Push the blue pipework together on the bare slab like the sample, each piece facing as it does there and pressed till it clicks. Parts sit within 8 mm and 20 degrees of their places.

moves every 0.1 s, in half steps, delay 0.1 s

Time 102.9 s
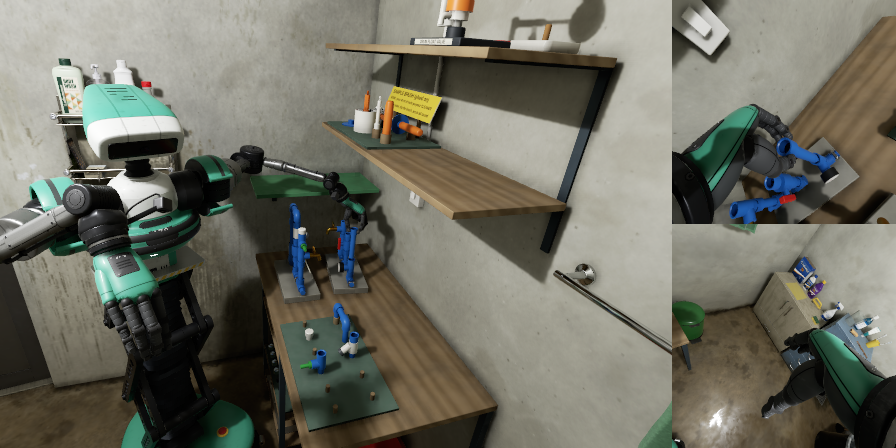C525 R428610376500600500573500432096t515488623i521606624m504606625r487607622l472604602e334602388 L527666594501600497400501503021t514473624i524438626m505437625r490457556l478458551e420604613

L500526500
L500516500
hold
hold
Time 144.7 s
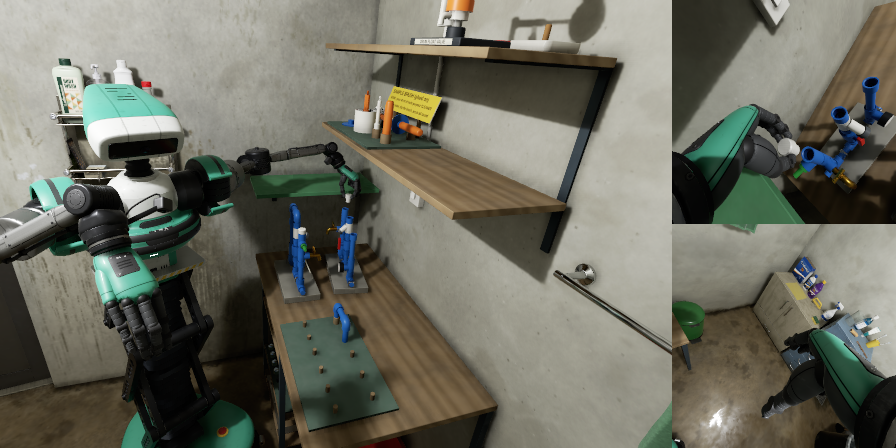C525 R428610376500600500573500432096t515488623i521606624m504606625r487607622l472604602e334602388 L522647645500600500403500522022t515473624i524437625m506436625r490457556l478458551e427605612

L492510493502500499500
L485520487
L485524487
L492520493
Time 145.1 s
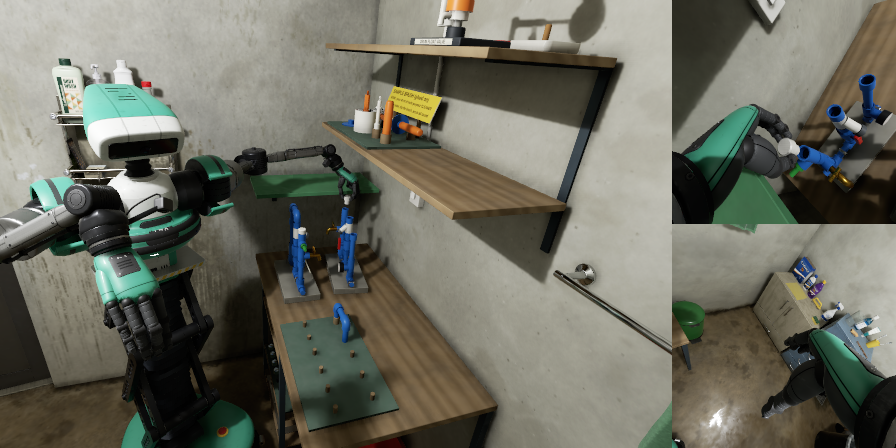C525 R428610376500600500573500432096t515488623i521606624m504606625r487607622l472604602e334602388 L520650644501600501403500522022t515473624i524437625m506436625r490457556l478458551e424606613

L497518497
L500516500
L502510501
L500506500
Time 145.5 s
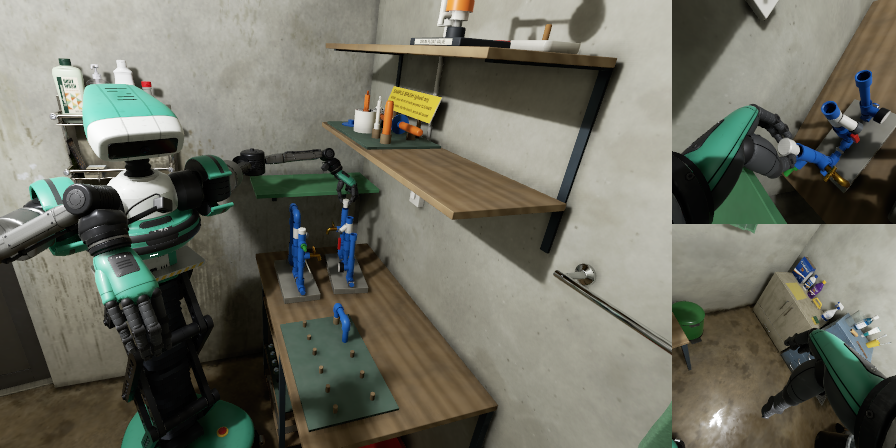C525 R428610376500600500573500432096t515488623i521606624m504606625r487607622l472604602e334602388 L519654643501600501403500522022t515473624i524437625m506436625r490457556l478458551e422607613

L500506500
L498512499
L500516500
L500518500
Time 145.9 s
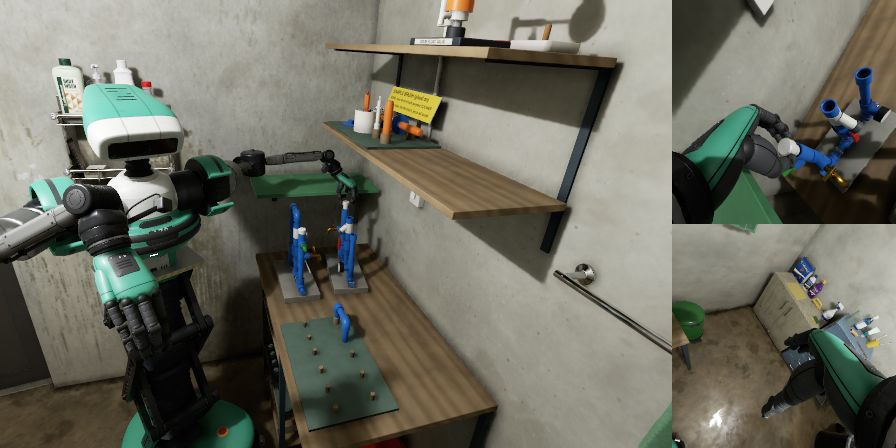C525 R428610376500600500573500432096t515488623i521606624m504606625r487607622l472604602e334602388 L519656643500600501403500522022t515473624i524437625m506436625r490457556l478458551e422608613

hold
L500508500t501485497i499508498
Lt501483496i499509498m500507498
Lt501481495i498510497m500508497
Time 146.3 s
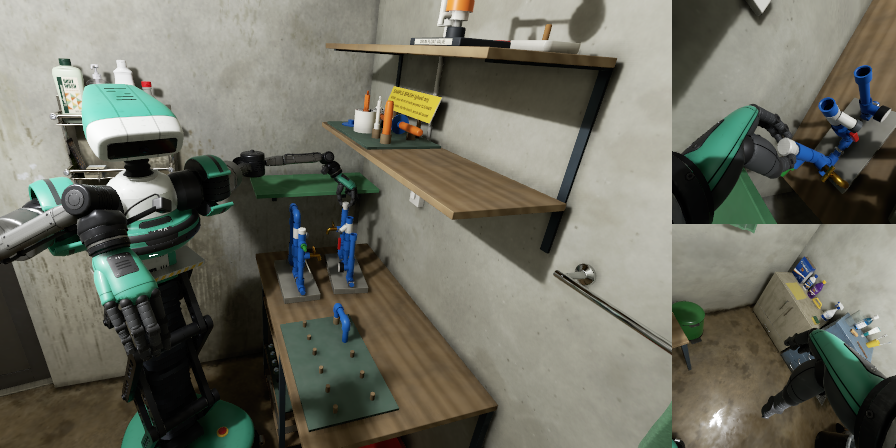C525 R428610375500600500573500432096t515488623i521606624m504606625r487607622l472604602e334602388 L519657643501600501402501522022t515473624i524437625m506436625r490457556l478458551e422609613

Lt502480495m500509497
L501510502t503470489i497515494m500514494r500500501l501500501
L501518504501500502500t505461483i497520492m499518492
L501528504t505460482
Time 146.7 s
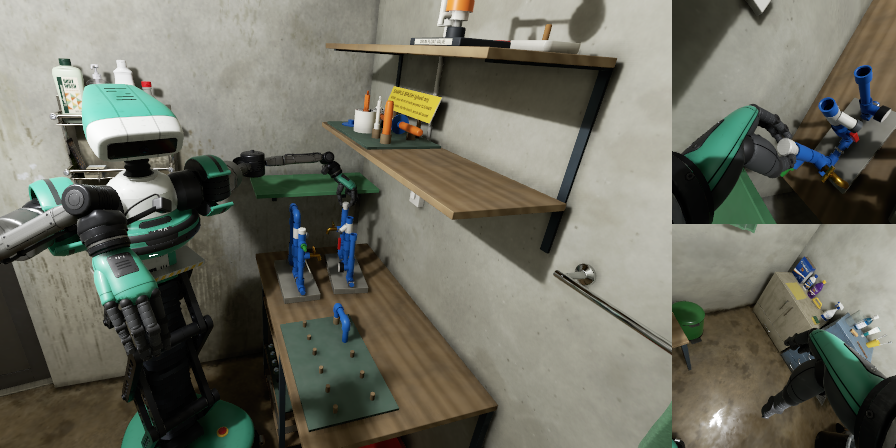C525 R428610375500600500573500432096t515488623i521606624m504606625r487607622l472604602e334602388 L519657643501600501402501522021t515473624i523438625m506436624r490457556l478458551e422609613

L500534506m500518492r500500499
L500534508l500500499
L502538509501502504500
L501538511
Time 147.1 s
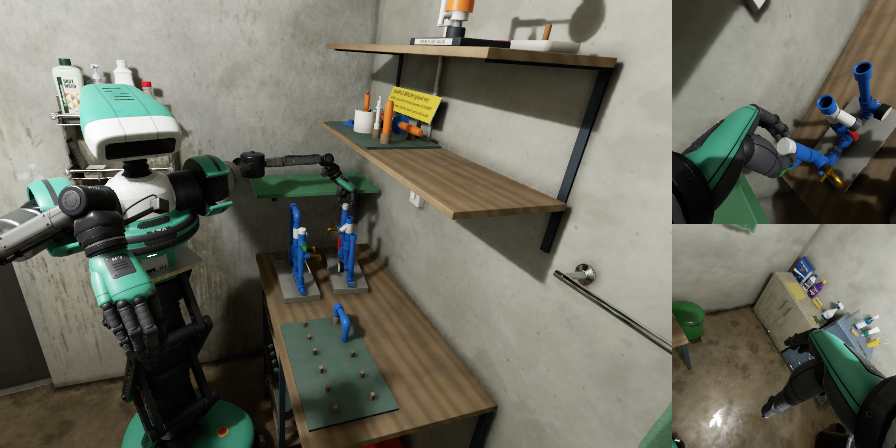C525 R427610375500600500573500432096t515488623i521606624m504606625r487607622l472604602e334602388 L519660643501600501403500522020t515472624i523438625m507436624r490457556l478458551e423610613

L501532511
hold
hold
L501512504499500502500
L501496502500500500500
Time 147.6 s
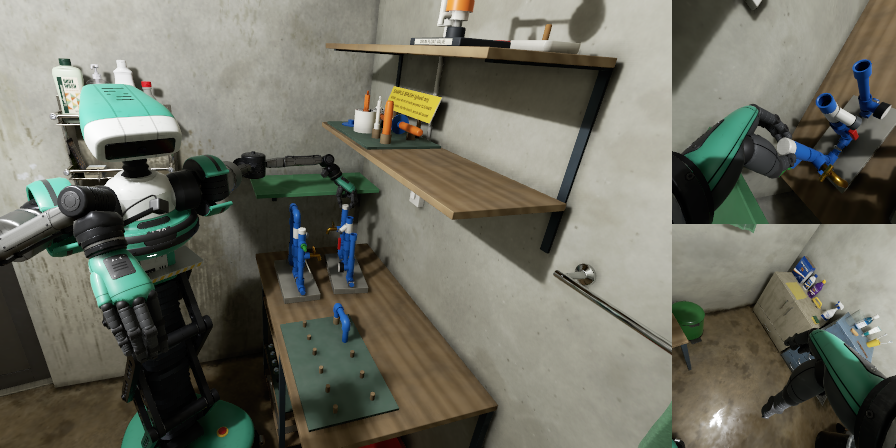C525 R427610375500600500573500432096t515488623i521606624m504606625r487607622l472604602e334602388 L519660643500600501403500523020t515473624i523438625m507436624r490457556l478458551e424610612

L502494501
hold
hold
hold
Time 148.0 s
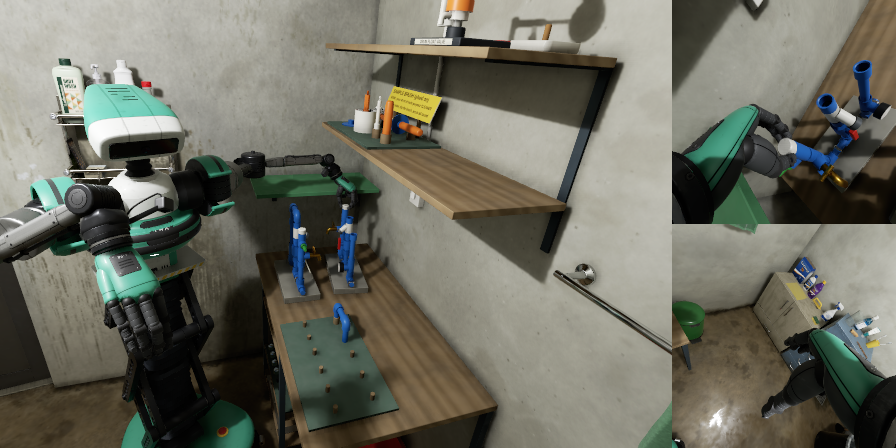C525 R428610376500600500573500432096t515488623i521606624m504606625r487607622l472604602e334602388 L519660643500600501403500523021t516473624i523438625m507436625r490457556l478458551e422610613

L502496501
hold
hold
L500498500t502478493i499510497m499509496
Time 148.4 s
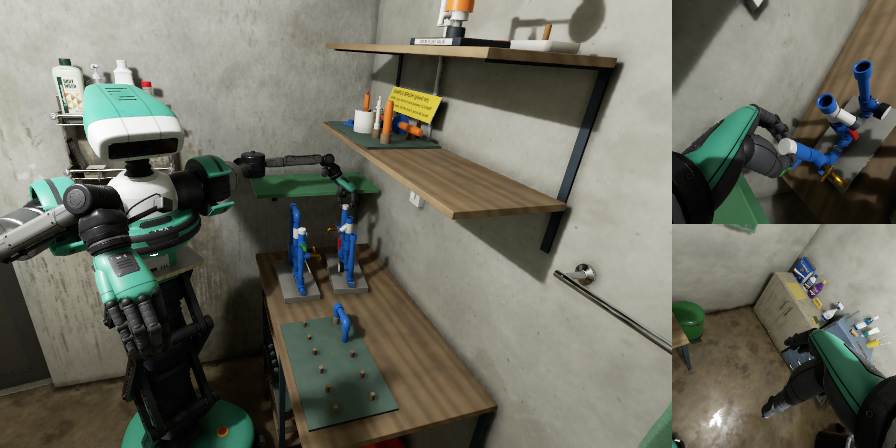C525 R428610376500600500573500432096t515488623i521606624m504606625r487607622l472604602e334602388 L519660643500600501403500523021t516473624i523438625m507436625r490457556l478458551e422610613

L500500500t499500500i500501500m500501500
Lt500501500i500499500m500499500
Lt500501500i499498500m500498500
Lt500501500i499498500m500498500
Lt500502500i500497500m500498500
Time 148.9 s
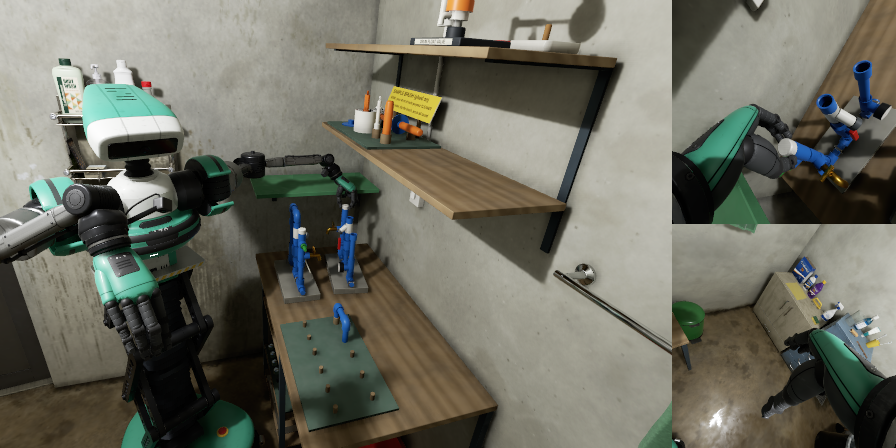C525 R428610376500600500573500432096t515488623i521606624m504606625r487607622l472604602e334602388 L519660643501600501403500523025t516476625i524436625m507435625r490457556l478458551e422610613

Lt500507499i500491500m500492500r500500503l500501503
Lt500511499i500487500m500487500r500501503
Lt500508500r500502507l501502506
Lr500501504l500501503
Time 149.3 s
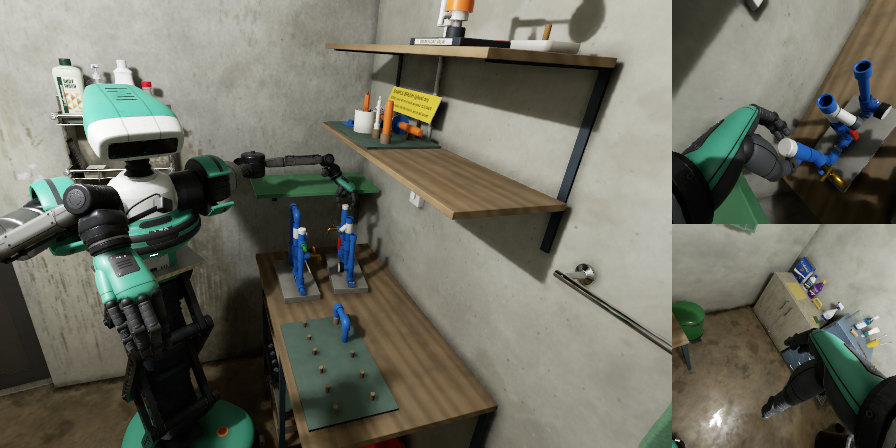C525 R428610376500600500573500432096t515488623i521606624m504606625r487607622l472604602e334602388 L519660643500600501403500523041t515482624i523426625m507426625r490458558l478459553e422610613

Lr500500504
L500492500t500498500m500501500r500500502l500500502
L500476500i501501500r500500502
L499462487500498500500r500500502
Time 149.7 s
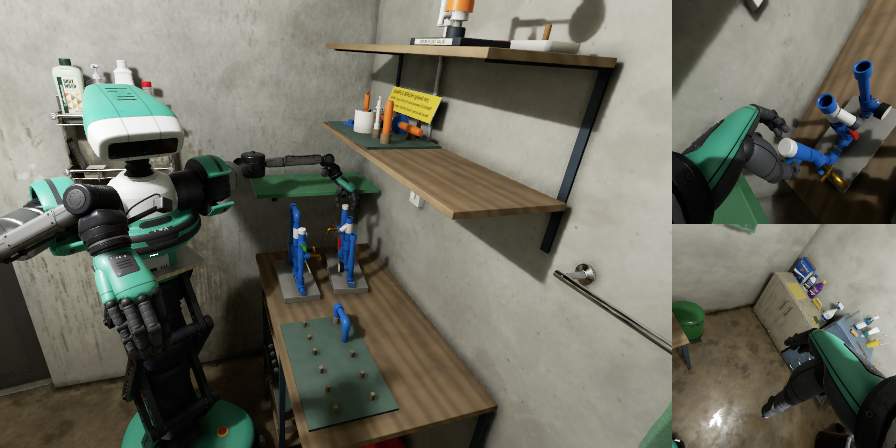C525 R428610376500600500573500432096t515488623i521606624m504606625r487607622l472604602e334602388 L519659643501600501403500523050t515486624i523421625m507421625r490459563l478461556e422610613

L499456468500496500500l501500502
L501464440500492500500r500501501
L500478413500490500500r500501501
L501496394498488499500
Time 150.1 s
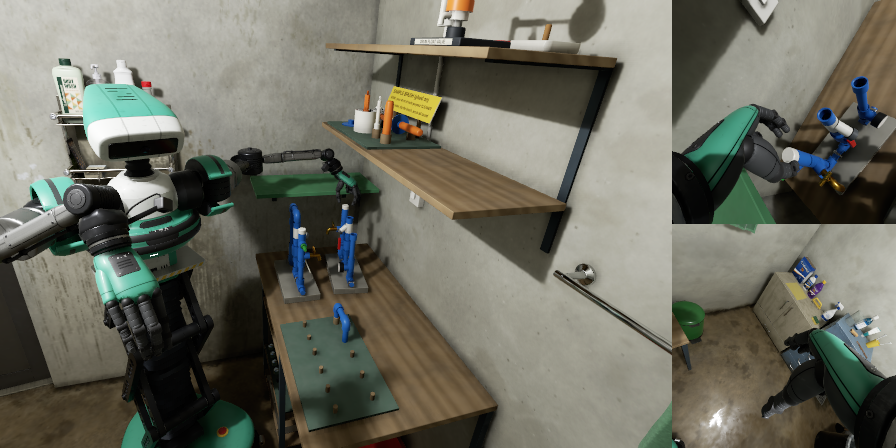C525 R428610376500600500573500432096t515488623i521606624m504606625r487607622l472604602e334602388 L520651635500600502402500519048t515485624i524422625m507422625r490460566l479461559e416605614

L501508390498488499500
L501518390498488499500
L501524390500490500500
L500528392498488499500
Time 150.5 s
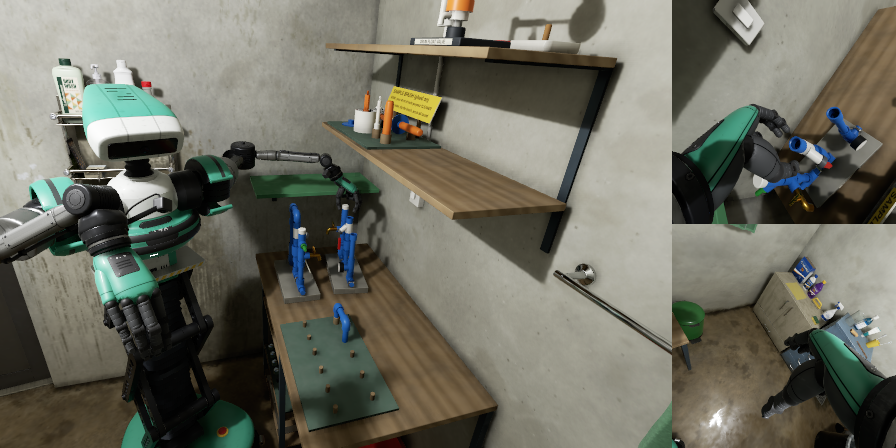C525 R428610376500600500573500432096t515488623i521606624m504606625r487607622l472604602e334602388 L520653616500600501401500512048t515485624i524422625m507422625r490460566l479461559e412600614

L500532392498488499500
L501536394498488499500
L501538396498488499500
L501542396498488499500
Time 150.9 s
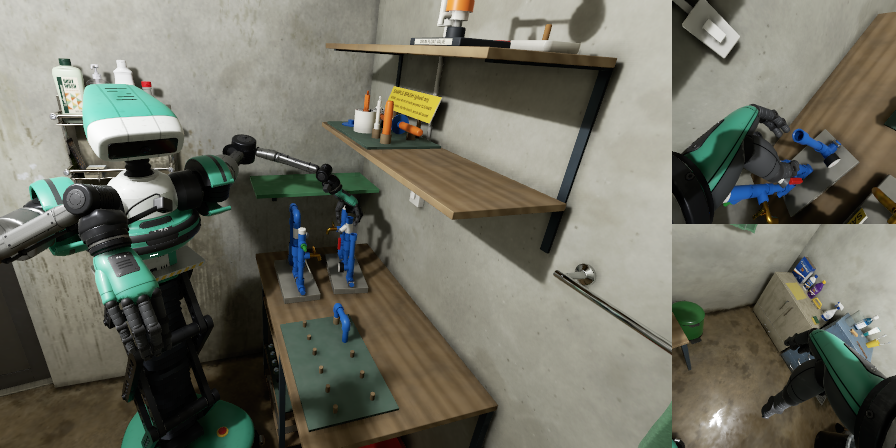C525 R428610376500600500573500432096t515488623i521606624m504606625r487607622l472604602e334602388 L520659594501600501400501504048t515485624i524422625m507422625r490460566l479461559e414594613

L500544398500488500500
L502548399500488500500
L502548401498488499500
L502550401498488499500
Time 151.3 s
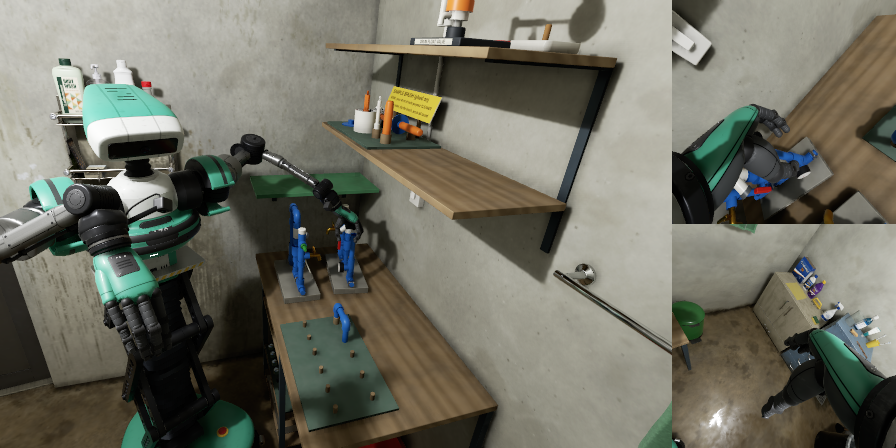C525 R428610376500600500573500432096t515488623i521606624m504606625r487607622l472604602e334602388 L520668574500600501400500496048t515485624i524422625m507422625r490460566l479461559e423594612

L501552402500488500500
L501554402500488500500
L501556404498488499500
L499556404498488499500
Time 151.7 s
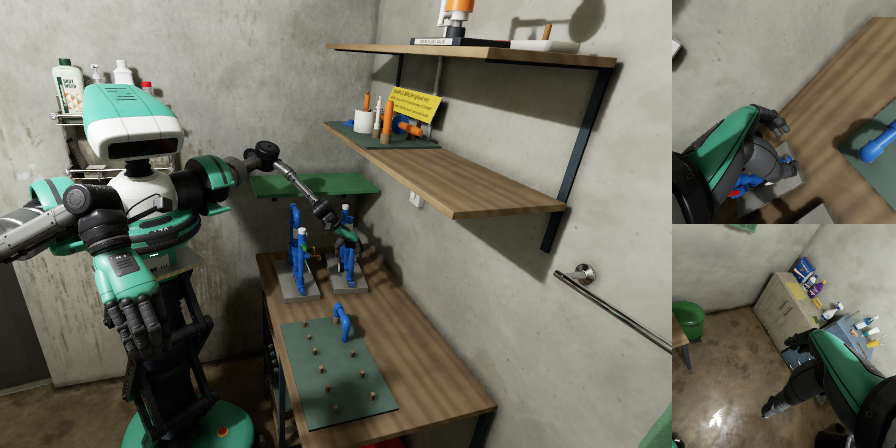C525 R428610376500600500573500432096t515488623i521606624m504606625r487607622l472604602e334602388 L520679554500600501401500487048t515485624i524422625m507422625r490460566l479461559e438599607

L498558406500486500500
L501556404500488500500
L501556404500488500500
L500550406500488500500
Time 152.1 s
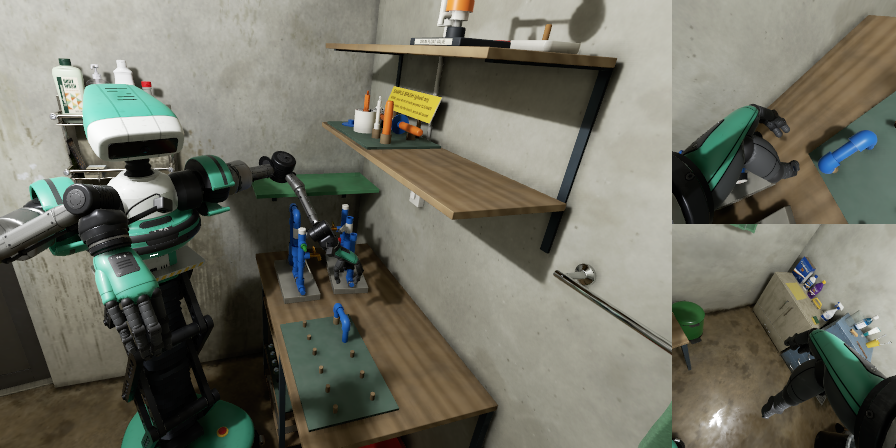C525 R428610376500600500573500432096t515488623i521606624m504606625r487607622l472604602e334602388 L520690535500600500402500479047t515485624i524422625m507422625r490460566l479461559e454607597

L498542412500490500500
L499530423500492500500
L499520437500492500500
L500510458
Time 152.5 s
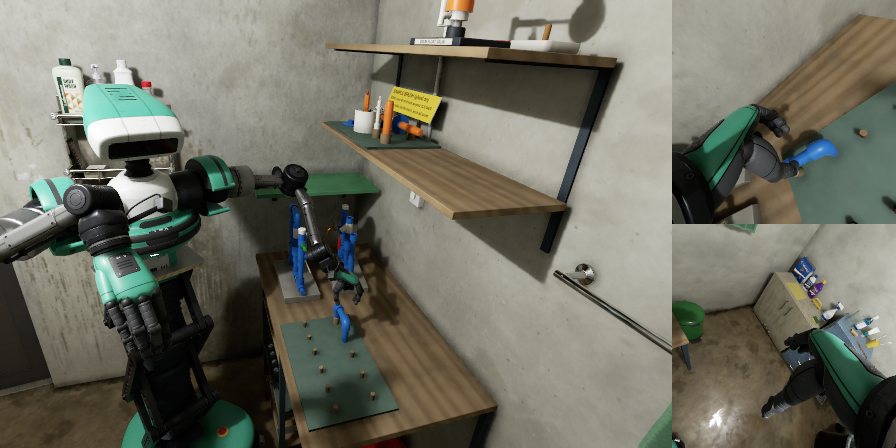C525 R428610376500600500573500432096t515488623i521606624m504606625r487607622l472604602e334602388 L520699517500600500404500472047t515485624i524422625m507422625r490460566l479461559e466614582

L501504482
hold
hold
hold
